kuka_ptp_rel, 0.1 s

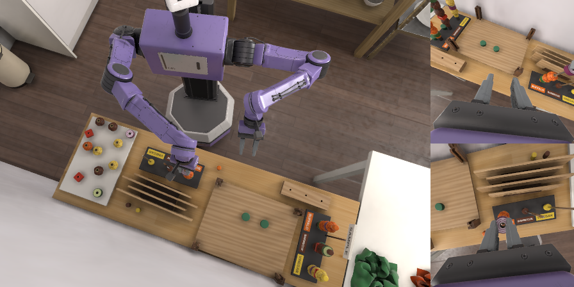R joints 124 -7 64 58 -30 -97 -81, 571 67 219, 24 -5 -97, -21 -98 0, 20. L joints 152 85 53 135 52 92 23, 473 301 249, 67 0 -74, 0 -100 0, 39. Torso joints 699. Base. Camera 701 207 1303, -23 -3 -97, -12 99 0

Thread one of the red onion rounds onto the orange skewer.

R: PTP_REL {A1 -1.78, A2 -1.59, A3 0.28, A4 -4.64, A5 3.48, A6 -3.91, A7 -0.27}
R: GRIP(16.9)
L: PTP_REL {A1 0.01, A2 0.12, A3 -0.01, A4 0.01, A5 -0.03, A6 0.02, A7 -0.09}
